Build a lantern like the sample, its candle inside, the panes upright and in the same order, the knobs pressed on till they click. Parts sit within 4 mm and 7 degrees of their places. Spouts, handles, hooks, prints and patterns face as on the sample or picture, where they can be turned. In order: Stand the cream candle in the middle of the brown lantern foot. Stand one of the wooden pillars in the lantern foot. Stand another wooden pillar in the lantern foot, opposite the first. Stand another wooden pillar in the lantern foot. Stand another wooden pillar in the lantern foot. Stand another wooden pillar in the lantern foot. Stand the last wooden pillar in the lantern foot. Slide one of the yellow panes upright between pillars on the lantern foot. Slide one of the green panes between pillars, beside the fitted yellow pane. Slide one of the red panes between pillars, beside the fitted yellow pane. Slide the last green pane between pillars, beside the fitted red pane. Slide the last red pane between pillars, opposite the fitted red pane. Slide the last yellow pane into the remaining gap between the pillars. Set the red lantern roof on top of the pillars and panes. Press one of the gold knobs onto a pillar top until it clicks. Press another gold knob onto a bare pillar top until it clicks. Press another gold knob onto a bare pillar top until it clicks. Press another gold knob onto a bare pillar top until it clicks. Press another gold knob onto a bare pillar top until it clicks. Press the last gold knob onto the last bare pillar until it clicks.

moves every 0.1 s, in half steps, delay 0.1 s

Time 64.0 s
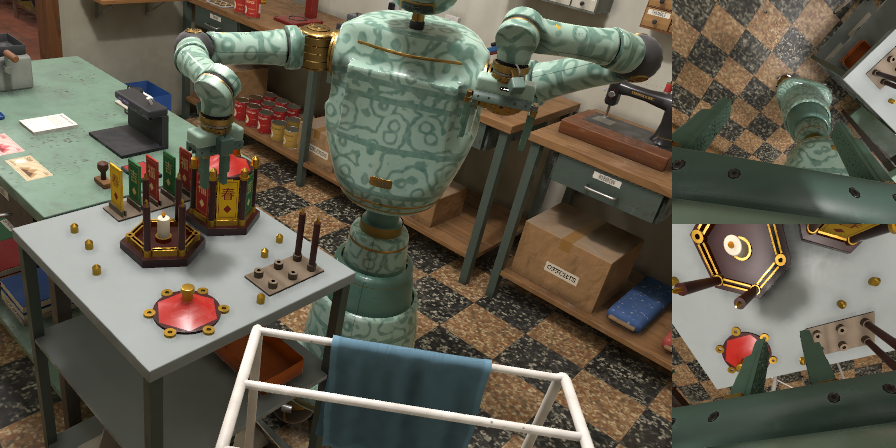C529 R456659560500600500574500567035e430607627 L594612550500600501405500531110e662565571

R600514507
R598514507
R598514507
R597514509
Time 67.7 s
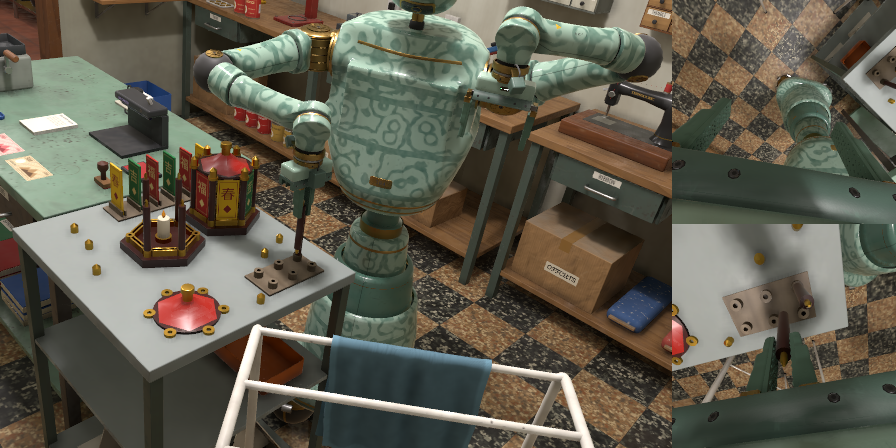C529 R501672560501600500574499567014e444611605 L594612550500600501405500531110e662565571

R440498498
R420496504
R406496515
R402498522
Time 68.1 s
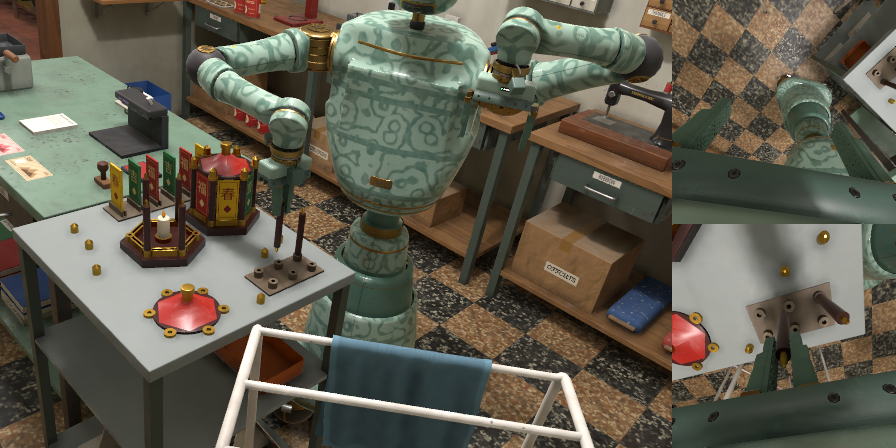C529 R488671560501600500574499567014e438611613 L594612550500600501405500531110e662565571

R402496530
R407496536
R407498536
R407498536
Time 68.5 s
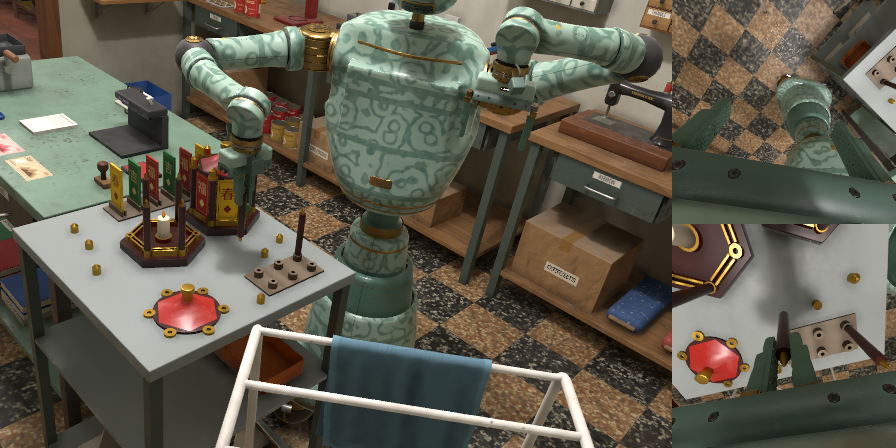C529 R467671567501600500574500567014e429610629 L594612550500600501405500531110e662565571

R411502535
R418506533
R441510525
R462512516
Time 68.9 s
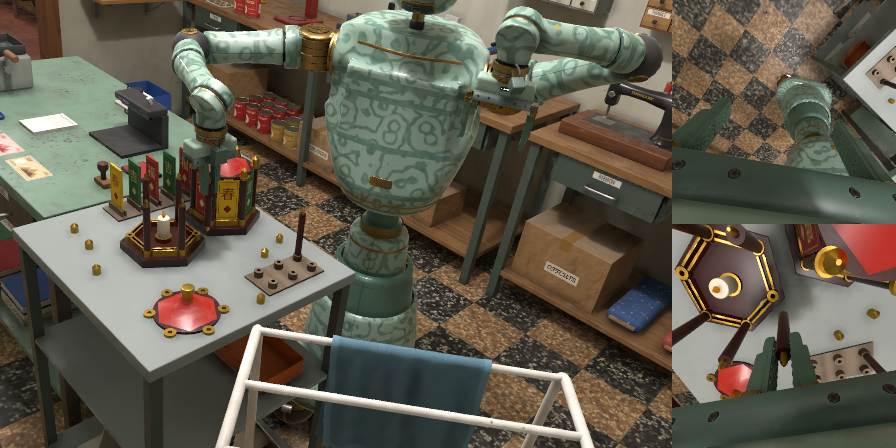C529 R447671574501600500574500567014e425610643 L594612550500600501405500531110e662565571

R483508508
R495502503
hold
hold
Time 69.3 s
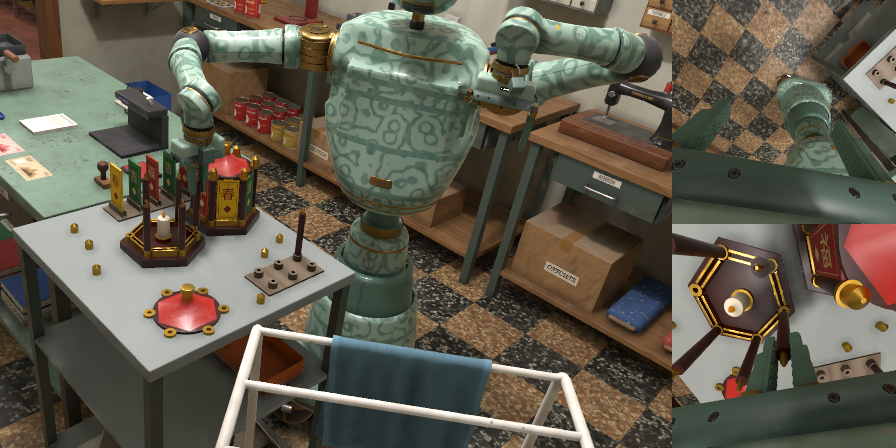C529 R442673577500600500574500567014e424611647 L594612550500600501405500531110e662565571

hold
hold
R502500499
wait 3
R501504502
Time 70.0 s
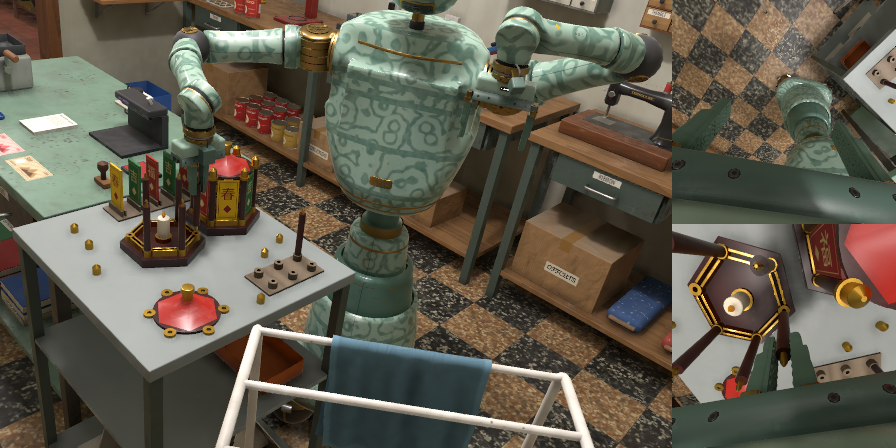C529 R442673576500600500574500567014e424611646 L594612550500600500405500531110e662565571

R501510502
R502512501
R502514501
R499514502
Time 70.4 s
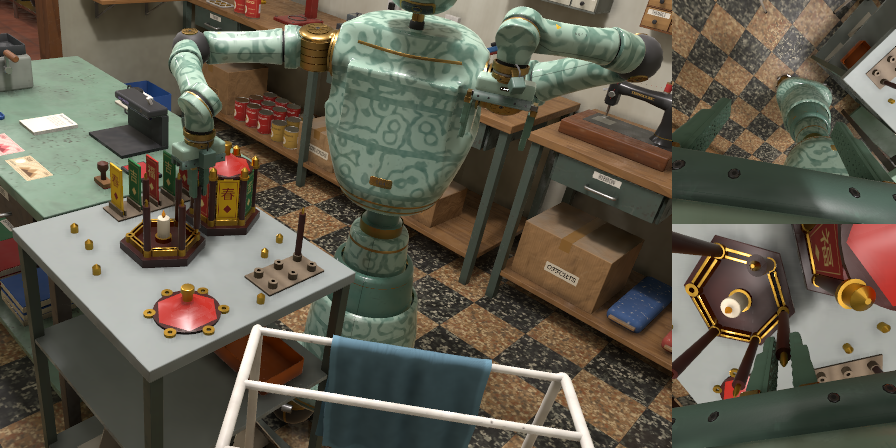C529 R442675576500600500574500567014e424611646 L594612550500600500405500531110e662565571

R499514502
R500516500
R500518500
R500520500
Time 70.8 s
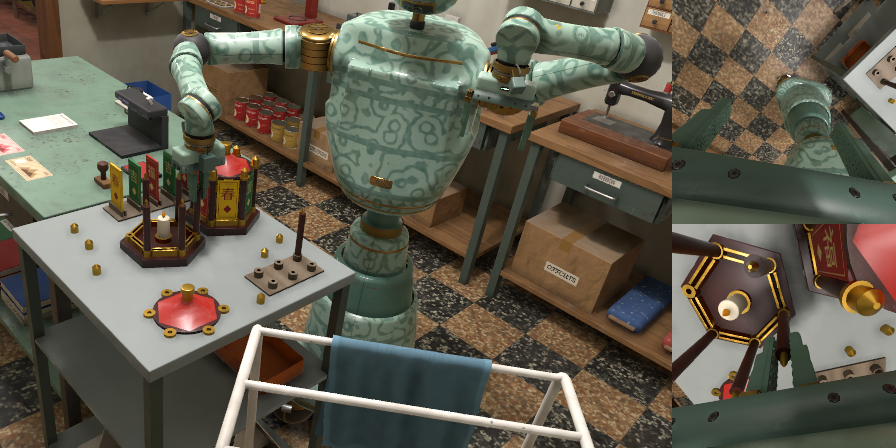C529 R442678577500600500574500567014e425612646 L594612550500600500405500531110e662565571

R501522502
hold
hold
R500510500
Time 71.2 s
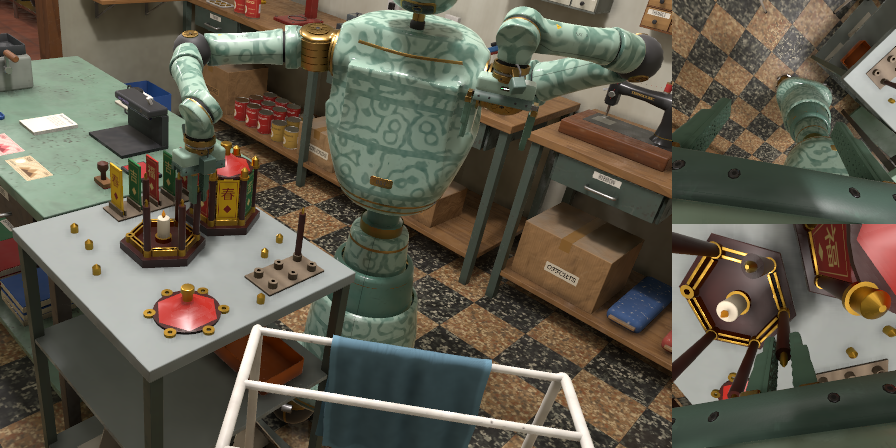C529 R442679577500600499574501567014e425613646 L594612550500600500405500531110e662565571

R500504500
hold
hold
hold
R500500500
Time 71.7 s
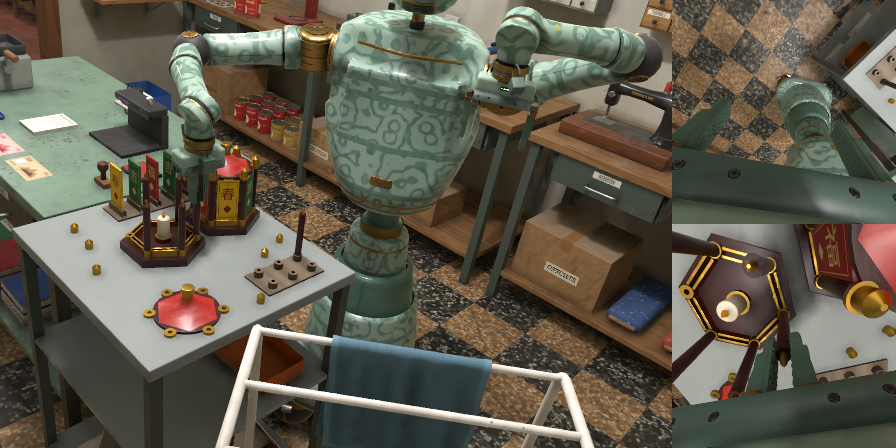C529 R442679576500600500574500567014e425613646 L594612550500600500405500531110e662565571

hold
hold
hold
R500500500500500500510
R500500500500500500504
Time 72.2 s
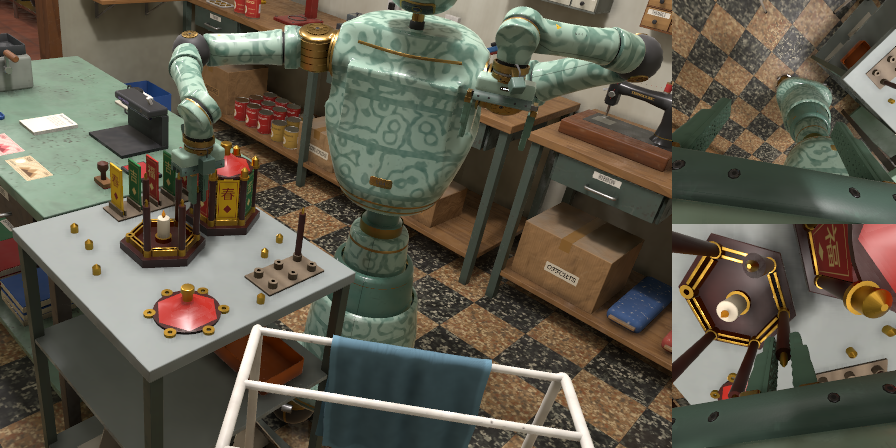C529 R442679576500600500574500567014e425613646 L594612550500600500405500531110e662565571

R500494500
R501478502498500499500
R501462502
R501450502
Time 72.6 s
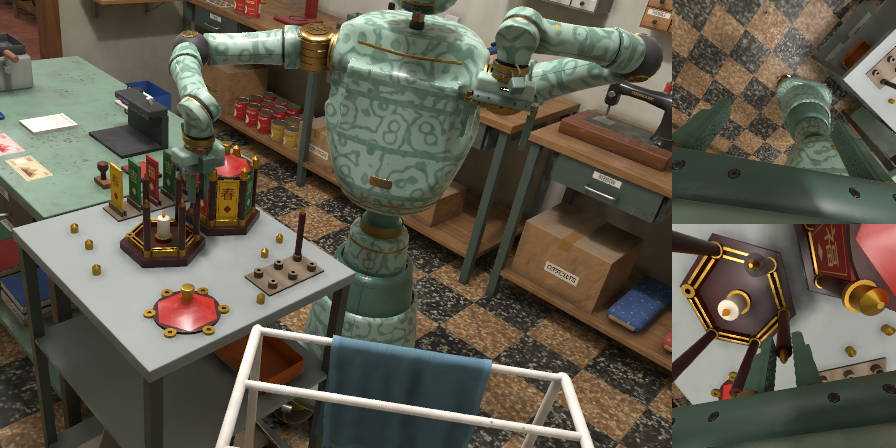C529 R442677576500600500574500567018e424612646 L594612550500600501405500531110e662565571

R504440501
R511428499
R528432497500500500517
R557460497
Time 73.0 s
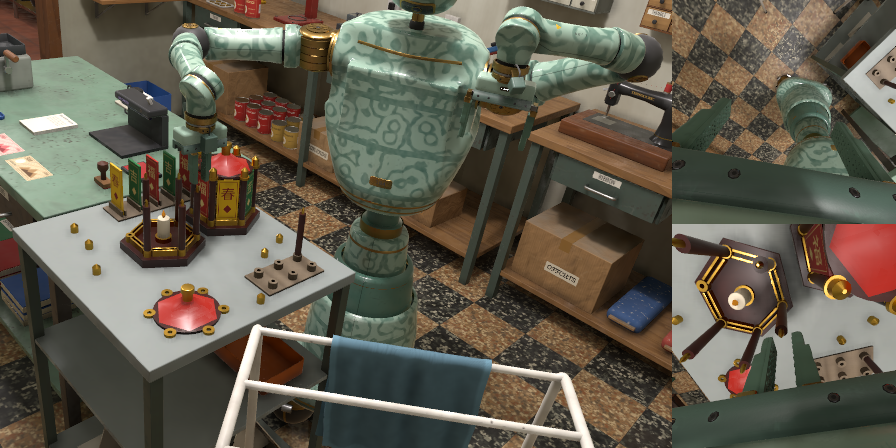C529 R443664577500600499574500567018e424608647 L594612550500600501405500531110e662565571

R582488496
R595508494
R604516492
R607520495
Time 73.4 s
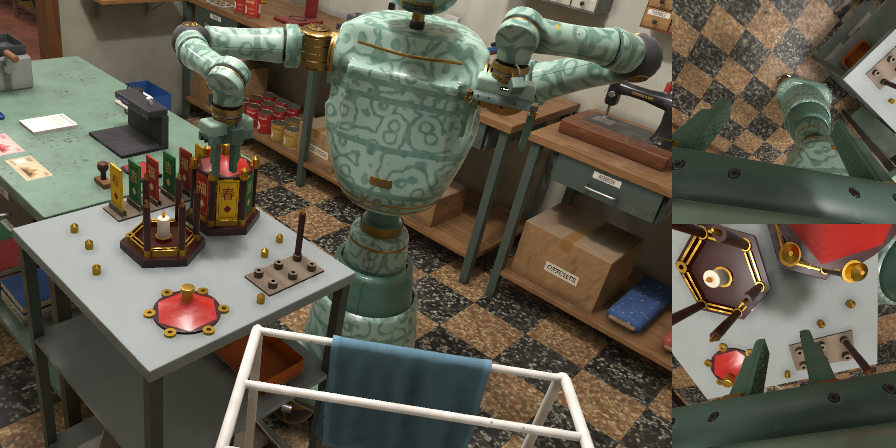C529 R460660575500600499574501567035e425606640 L594612550500600501405500531110e662565571

R607520495
R605518495
R604518494
R602520493
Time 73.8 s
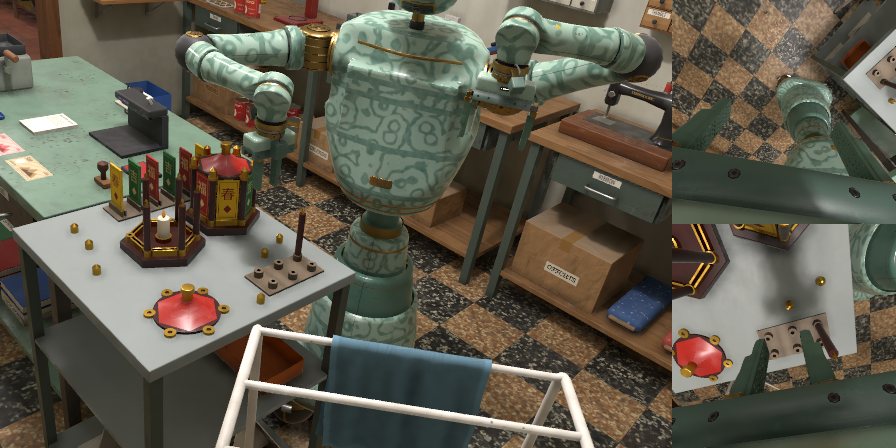C529 R483664574500600499574500567035e431608624 L594612550500600500405500531110e662565571

R588522496
R561524497
R532522499
R512512501
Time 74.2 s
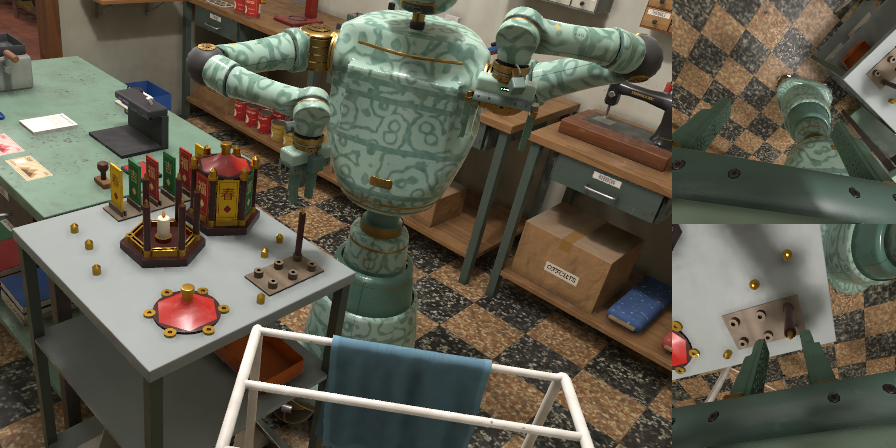C529 R502669572500600500574500567035e440610610 L594612550500600500405500531110e662565571

R502502501
hold
hold
R500514500
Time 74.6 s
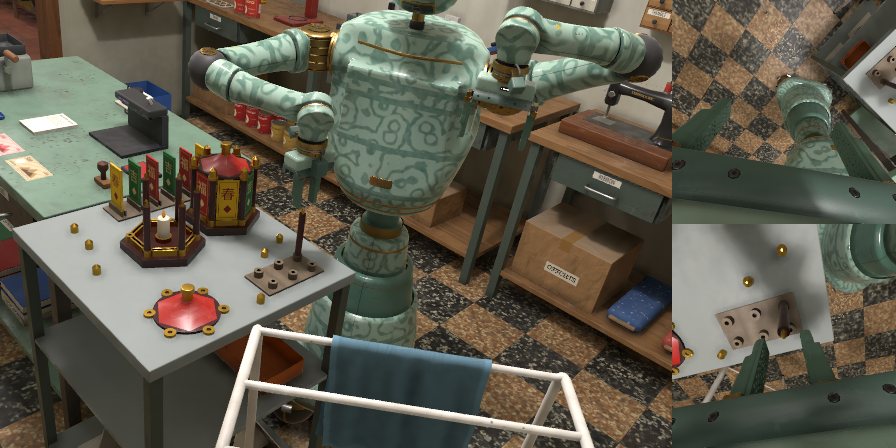C529 R504671572500600499574500567035e441611609 L594612550500600500405500531110e662565571

R500528500
R500538500
R499542502
R499540502
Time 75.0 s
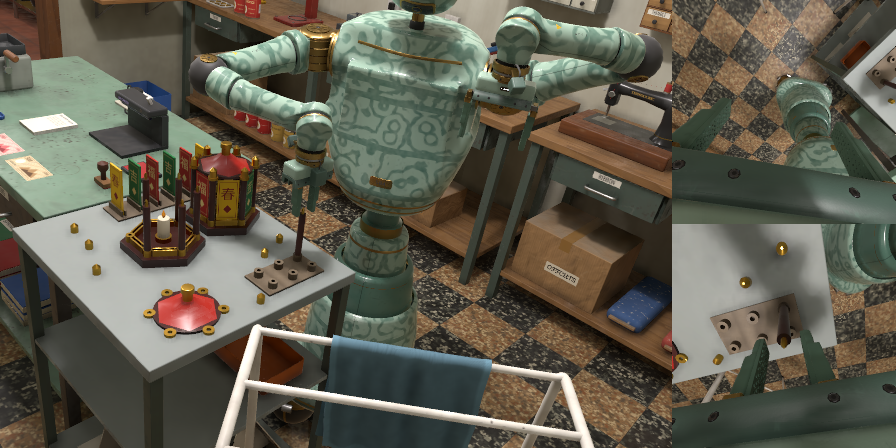C529 R503678572500600500574500567035e442615609 L594612550500600501405500531110e662565571

R499530502
R499516502
R500504500
hold
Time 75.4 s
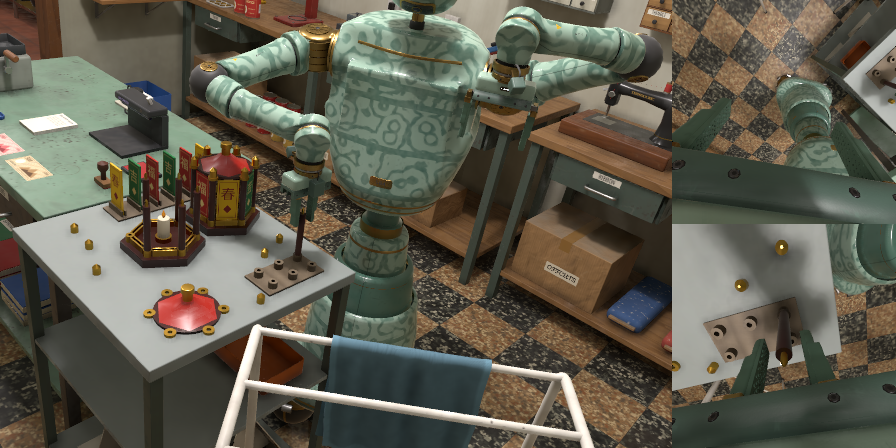C529 R503683572500600500574500567035e442619610 L594612550500600501405500531110e662565571

R502500501500500500465
hold
hold
hold
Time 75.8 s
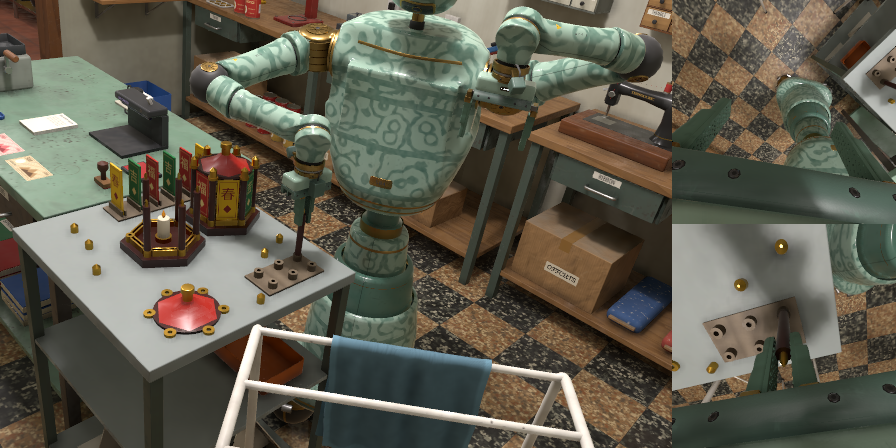C529 R504683572500600500574500567014e442619610 L594612550500600500405500531110e662565571

R499496502
R499484502
R498470499
R496468499
R492470500
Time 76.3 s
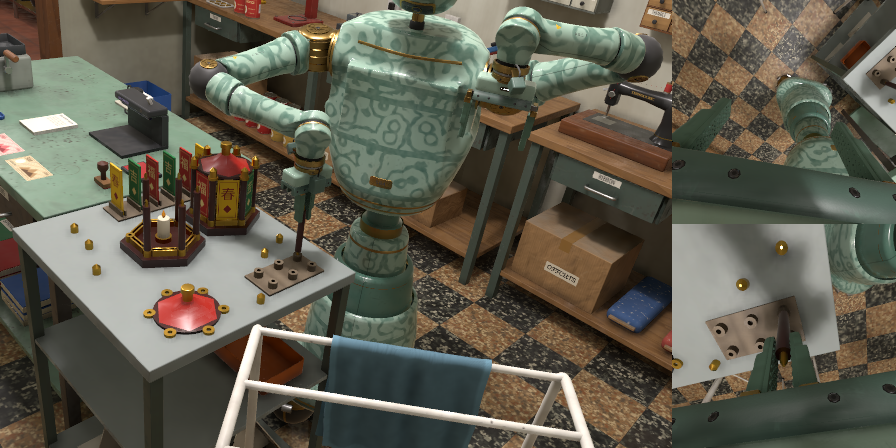C529 R503680572500600499574500567014e442617610 L594612550500600501405500531110e662565571

R469466500
R445462497
R424464497
R410466495
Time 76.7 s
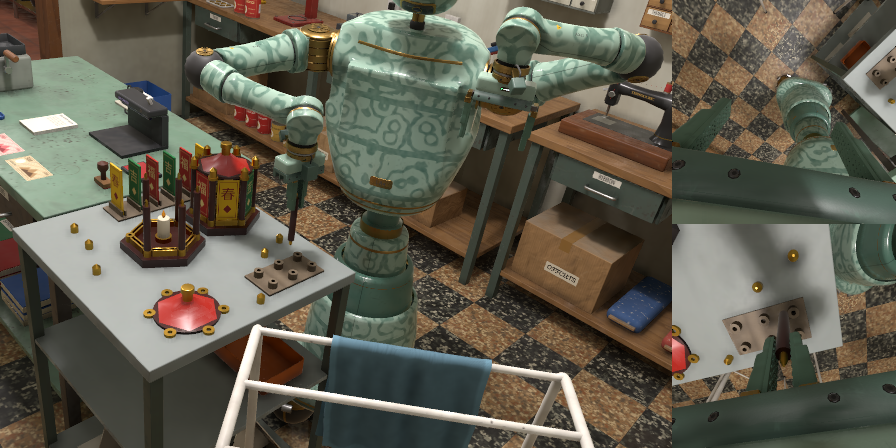C529 R497672571501600499574500567014e437612614 L594612550500600501405500531110e662565571

R404470494
R404474494
R402478495
R402476495
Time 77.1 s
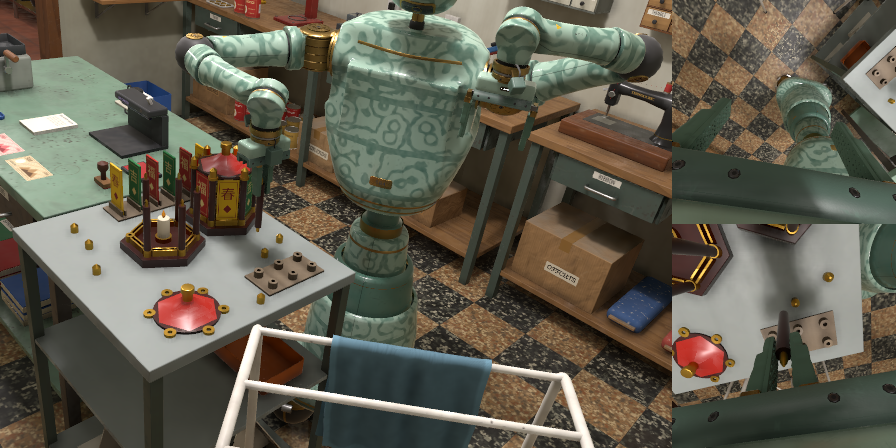C529 R476666570501600499574500567014e430608627 L594612550500600501405500531110e662565571

R402476495
R402478495
R402476493
R402476493
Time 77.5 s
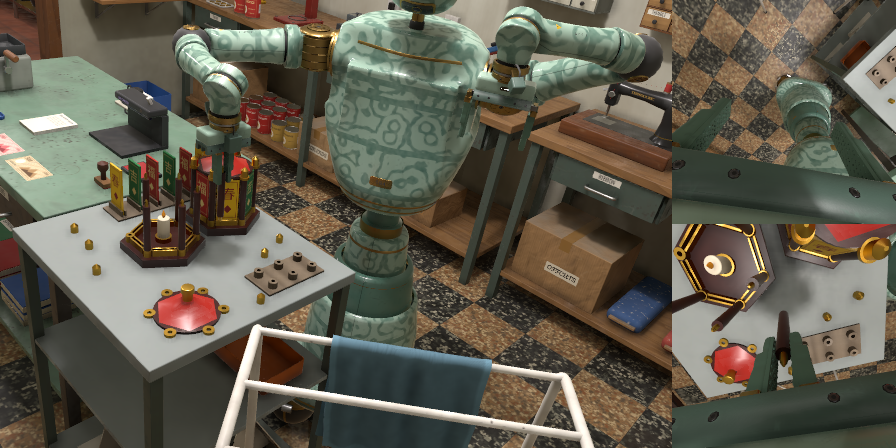C529 R454661570501600499574500567014e426607637 L594612550500600501405500531110e662565571

R402478495
R402480495
R402484495
R402494493
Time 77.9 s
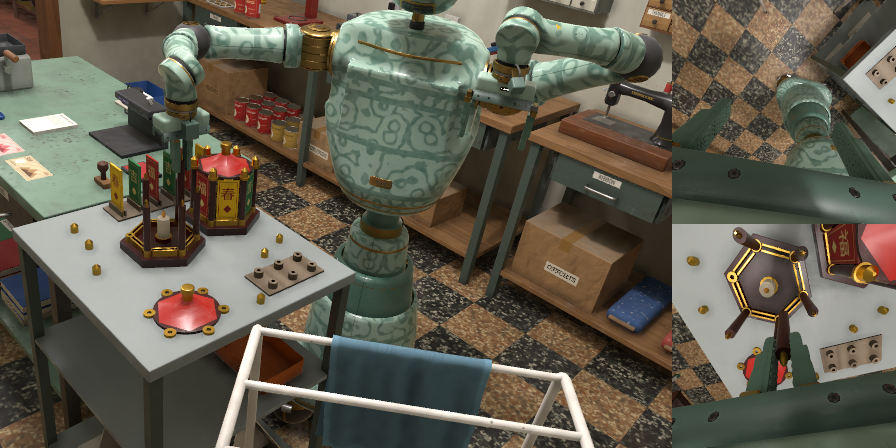C529 R431656568501600499574499567014e425605641 L594612550500600500405500531110e662565571

R409516493
R417540493
R437562495
R461574497
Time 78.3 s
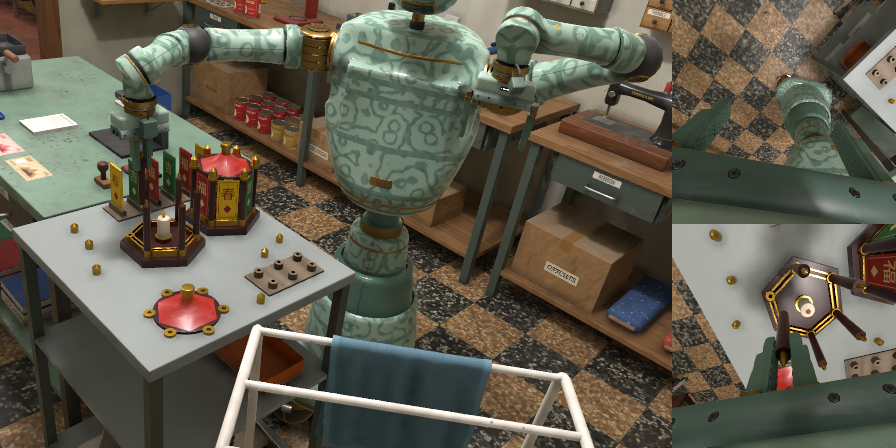C529 R411659567502600500574499567014e426608638 L594612550500600500405500531110e662565571

R484564499499500502500
R498544499
R502522499
hold
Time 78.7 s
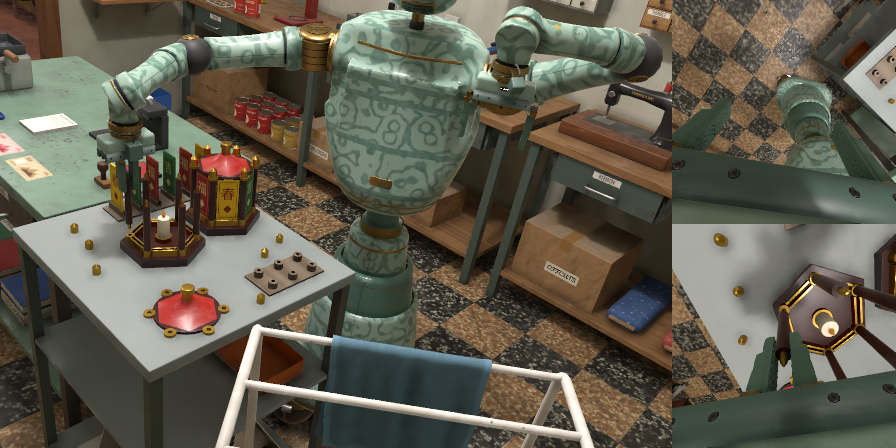C529 R405672567501600499574500567014e427613636 L594612550500600500405500531110e662565571

hold
hold
R502506501
R502512501
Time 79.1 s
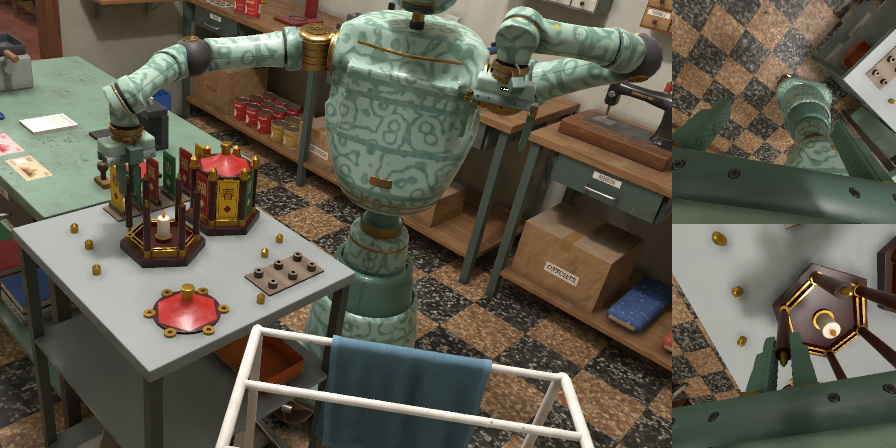C529 R406673567501600499574500567014e427613636 L594612550500600500405500531110e662565571

R502512501
R502512501
R502514501
R500514500
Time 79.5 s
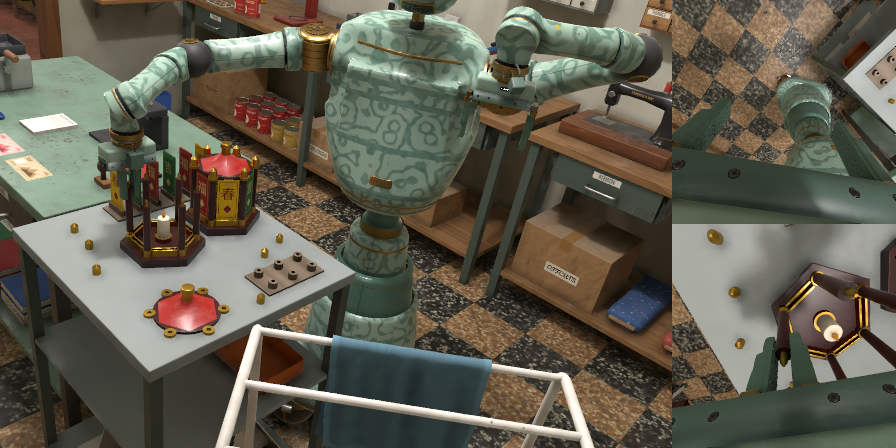C529 R406676567501600499574500567014e427614636 L594612550500600501405500531110e662565571

R499516502
R499518502
R500522500
R500522500
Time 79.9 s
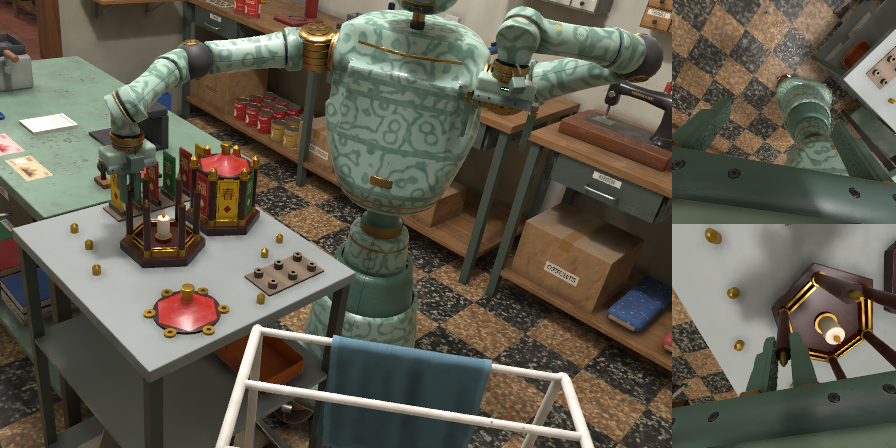C529 R406678567500600499574500567014e427615636 L594612550500600500405500531110e662565571

hold
hold
R500510500
R500504500
hold
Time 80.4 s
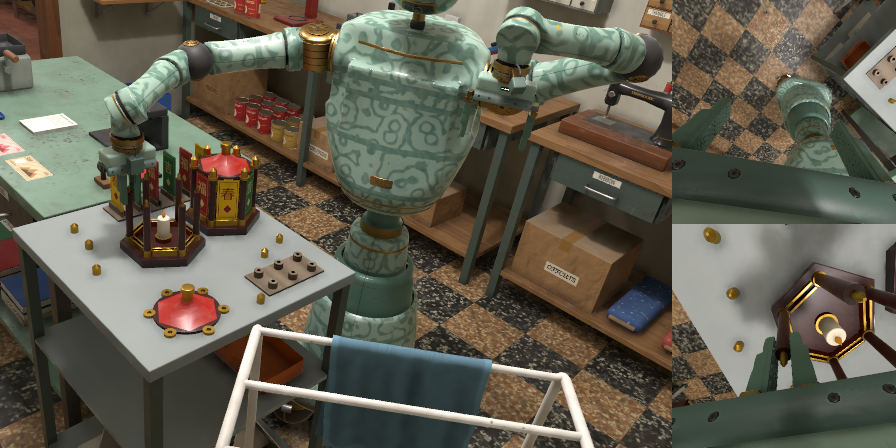C529 R406679567500600499574500567014e427616636 L594612550500600500405500531110e662565571

hold
hold
R500500500
hold
hold
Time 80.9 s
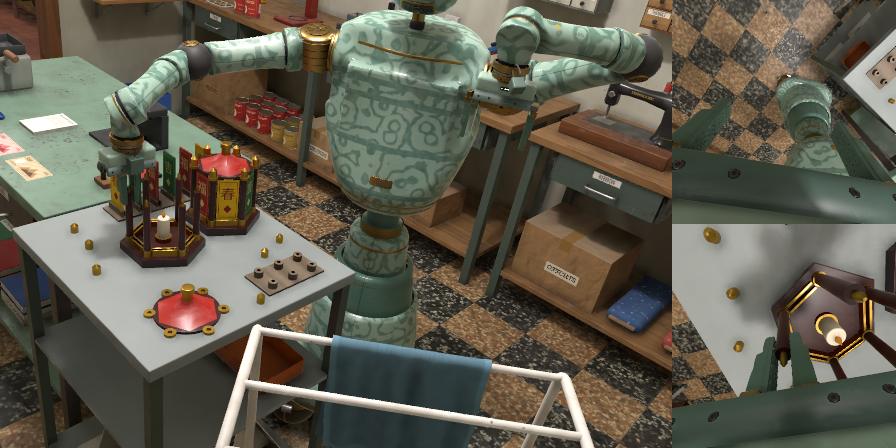C529 R406679567500600499574500567014e427616636 L594612550500600500405500531110e662565571

hold
R500500500500500500510
R500500500500500500504
R500494500
R501480502
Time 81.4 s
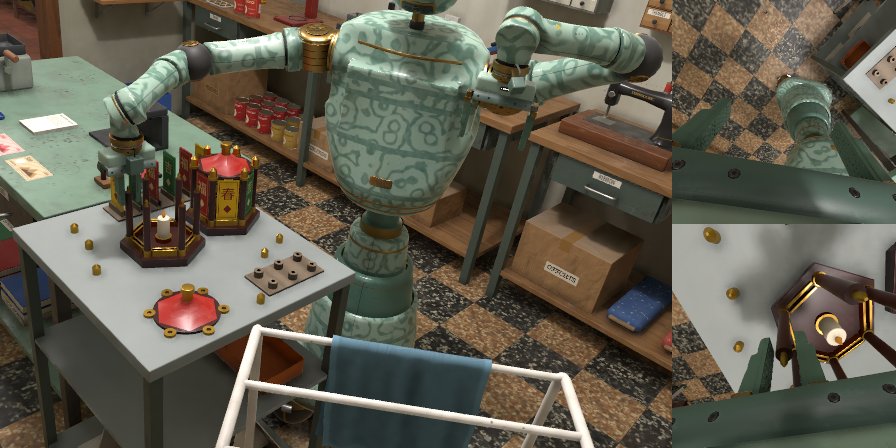C529 R406679567501600500574500567024e427616636 L594612550500600500405500531110e662565571

R501466502
R501456502
R499446502500498500500
R496434505
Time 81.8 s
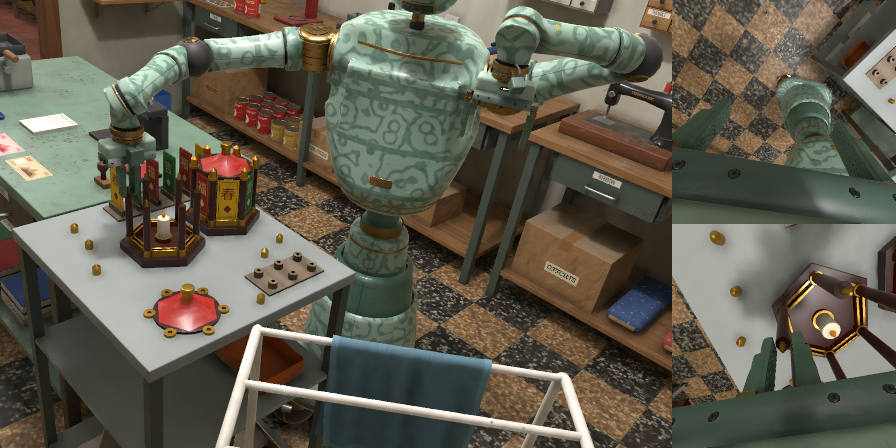C529 R406672567501600499574500567018e427613637 L594612550500600500405500531110e662565571

R491434518500498500507
R480456540
R470486560
R464514575500498500500
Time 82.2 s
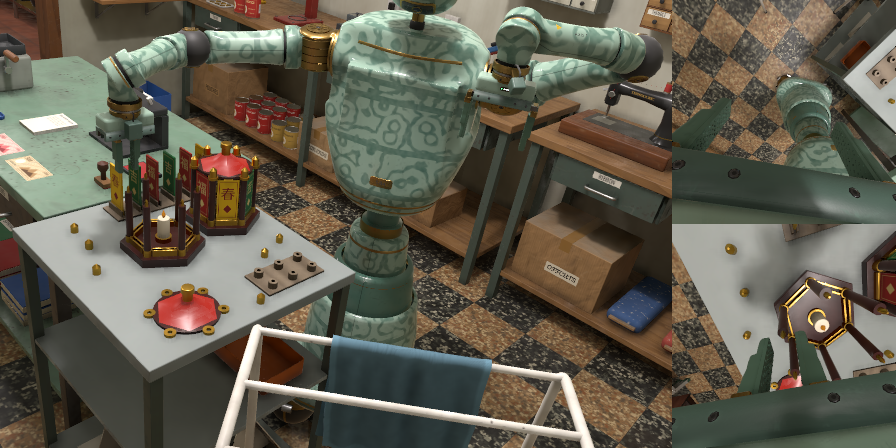C529 R404660572500600499573500568025e425609641 L594612550500600501405500531110e662565571

R460530584500496500500
R459534586
R460536584502498501500
R461536580502498501500
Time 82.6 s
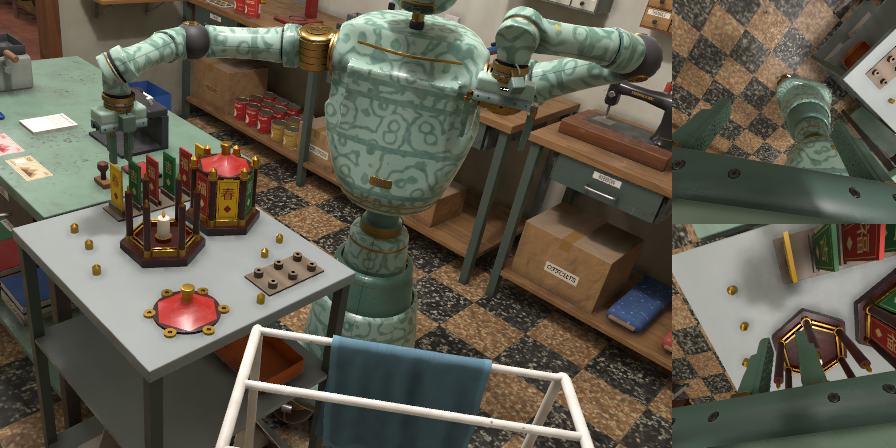C529 R395665589500600499572501569025e423609657 L594612550500600501405500531110e662565571

R466534567
R479530546500498500500
R489524524
R495512509
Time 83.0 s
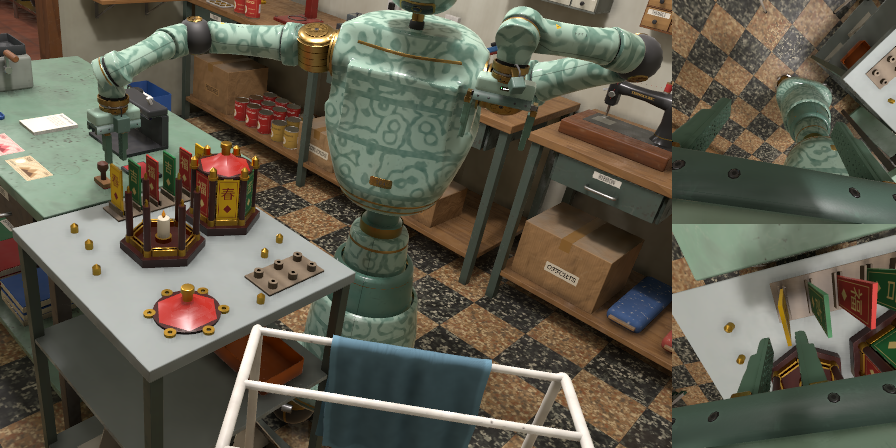C529 R388673604500600499571500570025e424608666 L594612550500600500405500531110e662565571

hold
hold
R502516501
R502532501
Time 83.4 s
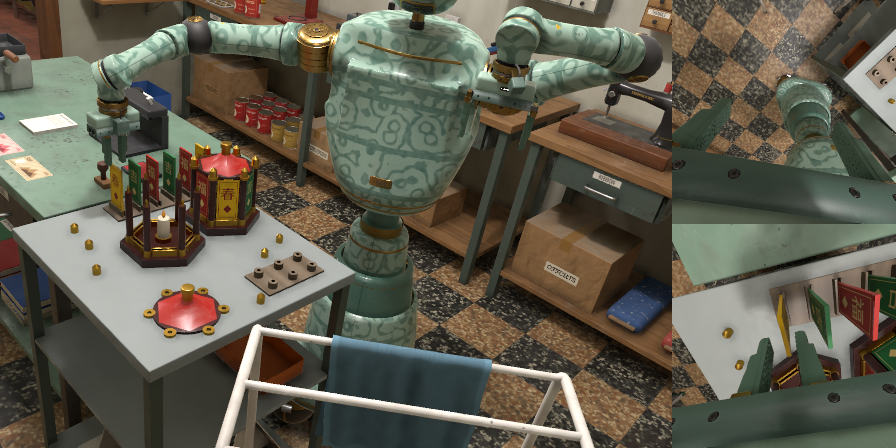C529 R387675605500600500571500571025e424609667 L594612550500600500405500531110e662565571

R500536500
R500532500
R502520501
hold
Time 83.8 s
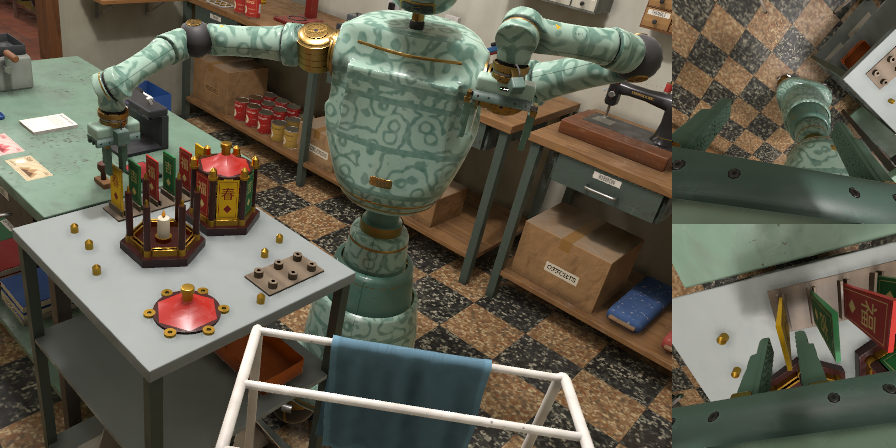C529 R387682605500600500571500571025e424610666 L594612550500600500405500531110e662565571

hold
R499498502500500500475
hold
hold
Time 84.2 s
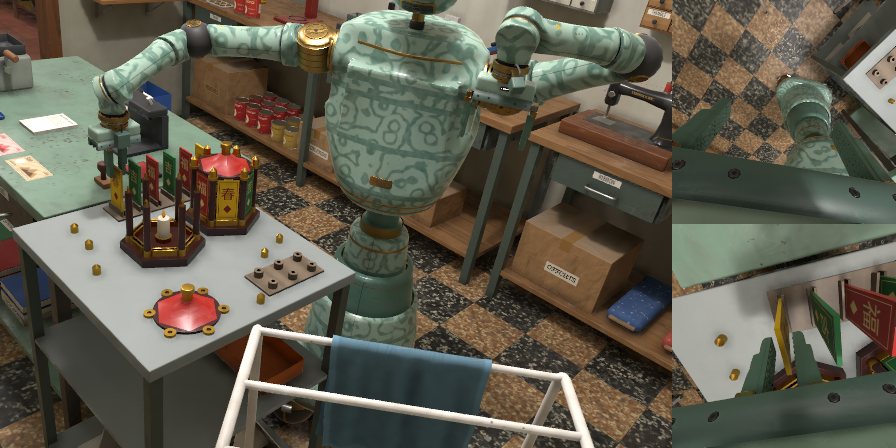C529 R387683605500600500571500571004e424611666 L594612550500600500405500531110e662565571

hold
R500496500
R500482500
R500466500500498500500
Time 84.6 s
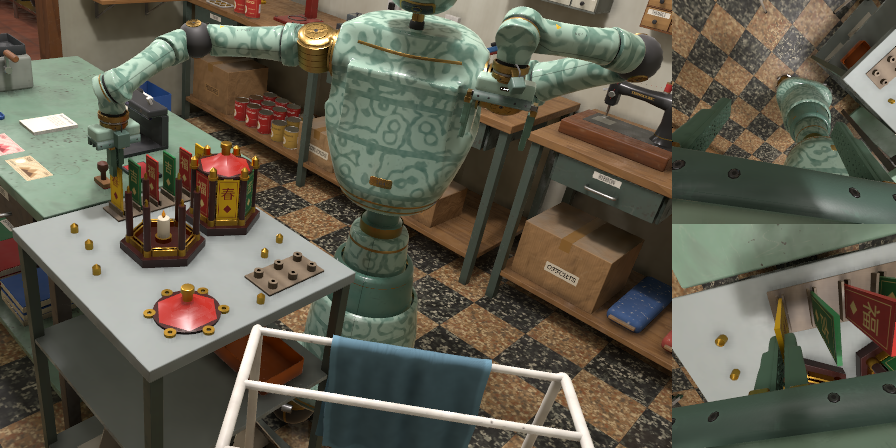C529 R387682605500600500571500571004e424611666 L594612550500600501405500531110e662565571

R502450501500492500500
R502436501500486500500
R500418500500480500500
R501404498500476500500
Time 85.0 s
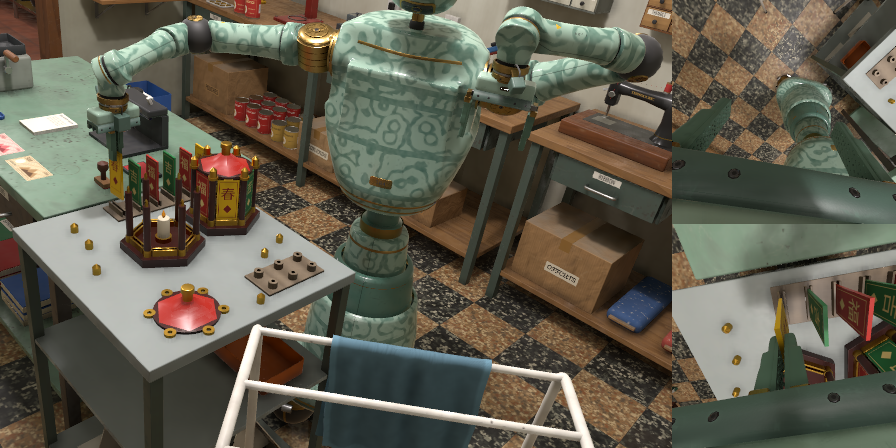C529 R388670605500600500565500576004e424608667 L594612550500600500405500531110e662565571

R507398491501474498500
R515402483501472498500
R528412468500472500500
R542426454500474500500e496488462
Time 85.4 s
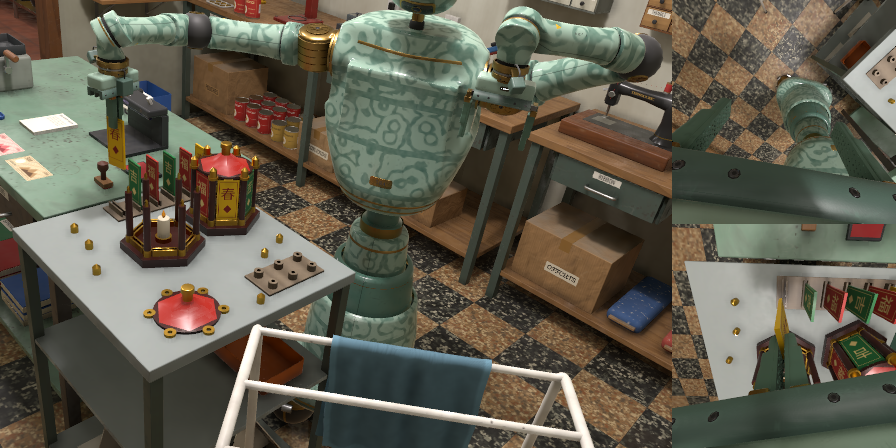C529 R390648603500600499548500588004e424605666 L594612550500600500405500531110e662565571

R555448439502472501500e498486449
R564470429502472501500
R567492423501474498500
R567506423499472498500
